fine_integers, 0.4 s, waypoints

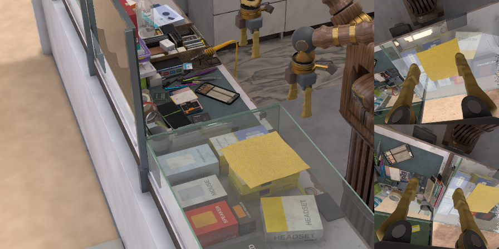R 431 -259 323, 1 1 -100, -5 100 1, 77. L 426 74 315, 1 0 -100, 4 100 0, 78. Camera 1174 1350 1365, -24 -76 -61, -94 34 -5
43131,-25927,32276,-731,31314,82,7655,42578,7386,31536,603,31329,-69,7826

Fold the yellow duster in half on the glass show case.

45461,-18913,30235,-6716,29945,1156,5191,45345,10035,29342,6165,29982,-1054,5158
